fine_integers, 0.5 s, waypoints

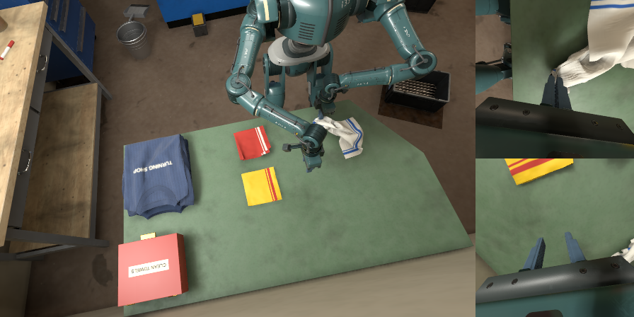R 572 -145 938, 9 5 -99, -100 2 -9, 38. L 313 14 831, 10 0 -99, 99 0 10, 3. Base. Camera 875 -401 1843, -39 -1 -92, 17 98 -8
57179,-14511,93826,-21332,21662,-457,3839,31294,1426,83053,21718,21636,1138,289,0,0,0

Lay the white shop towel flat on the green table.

57157,-14506,93856,-21286,21617,-401,3839,29555,93,83013,21908,21812,848,472,-3,-14,-1
